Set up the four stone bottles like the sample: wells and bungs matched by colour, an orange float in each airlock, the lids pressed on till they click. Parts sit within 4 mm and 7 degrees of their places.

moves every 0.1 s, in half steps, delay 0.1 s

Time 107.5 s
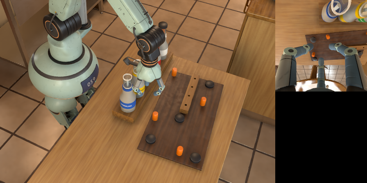C549 R512722442499600501583500556050t500467647i529517647m472517647e455607488

R567568432
R567568432
R564568435
R564572435
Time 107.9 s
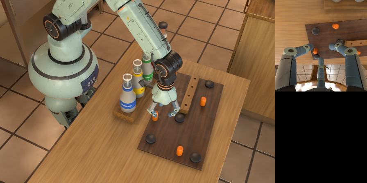C549 R526736427499600501583500556050t500467647i529517647m472517647e470621474

R564572437
R563574438
R558572442
R544564455
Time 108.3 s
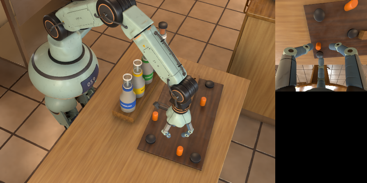C549 R540751414499600501583500556050t500467647i529517647m472517647e483640463

R530552469
R515528485
hold
R500500500
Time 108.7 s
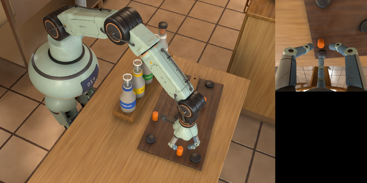C549 R545760408500600500583500556050t500467647i529517647m472517647e488654457

hold
R500504500t500505500i496497500m505497500
R500520500
R498540501t500505500i496497500
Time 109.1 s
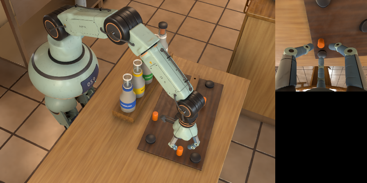C549 R545761408500600500583500556046t500469647i527516647m473516647e488654457

R498548501t500503499i497498499m504498499
R500544500t500506498i492496497m508495497
R500526500t500501500i499500500m500499500
Rt500499501
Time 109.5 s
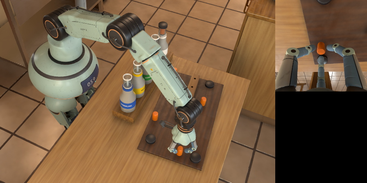C549 R545770408500600500583500556032t500475645i521512645m480512645e490659456

R500500500m496502501
hold
Rt500506500i496497500m505497500
Rt500512500i490494500m510495500
